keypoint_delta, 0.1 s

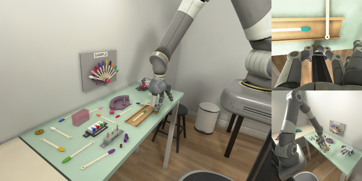R 142 384 728, 7 99 9, 60 -12 80, 0, tips 0 -12 175, 30 118 162, 0 11 177, -30 118 163. Camera 423, 2 37 93, 100 -6 0

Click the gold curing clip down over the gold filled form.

R500489500t500523487i500492506m500462477r500492506
